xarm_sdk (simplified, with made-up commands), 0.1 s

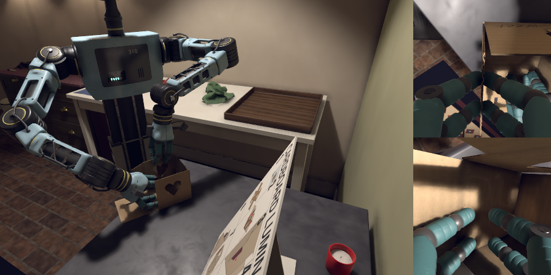R 512 -50 24, -10 66 -74, -11 73 67, 13, tips 19 -15 132, 19 15 131, -19 14 131, -19 -15 132. L 436 -6 105, 3 -21 -98, 100 2 3, 0, tips 18 6 130, 19 -6 130, -19 -6 130, -19 5 130. Base. Camera 1143 -197 567, -78 41 -47, 48 88 -3
right.set_servo_cartesian([511.7, -49.6, 23.9, 138.0, 0.1, -171.2])
right.set_gripper_position(102)
right.move_thumb(18.9, -15.0, 131.7)
right.move_index(18.6, 14.6, 131.2)
right.move_middle(-18.6, 14.2, 131.4)
right.move_ring(-18.6, -15.1, 131.7)
left.set_servo_cartesian([435.9, -5.8, 104.9, 178.2, 12.0, 90.5])
left.set_gripper_position(0)
left.move_thumb(18.5, 6.0, 129.6)
left.move_index(18.6, -5.6, 130.2)
left.move_middle(-18.6, -6.3, 130.5)
left.move_ring(-18.6, 5.2, 130.4)
base.move(0.0, 0.0, 0.0)

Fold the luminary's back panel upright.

right.set_servo_cartesian([511.4, -55.0, 38.3, 138.0, 0.1, -171.2])
right.set_gripper_position(149)
right.move_thumb(18.9, -21.8, 132.4)
right.move_index(18.6, 14.8, 131.8)
right.move_middle(-18.6, 14.1, 131.3)
right.move_ring(-18.6, -21.0, 132.9)
left.set_servo_cartesian([436.4, -5.3, 99.8, 178.2, 11.9, 90.5])
left.set_gripper_position(2)
left.move_thumb(18.5, -9.6, 120.9)
left.move_index(18.6, 18.9, 114.3)
left.move_middle(-18.6, 20.1, 113.8)
left.move_ring(-18.6, -20.3, 113.4)
base.move(0.0, -0.1, 0.0)
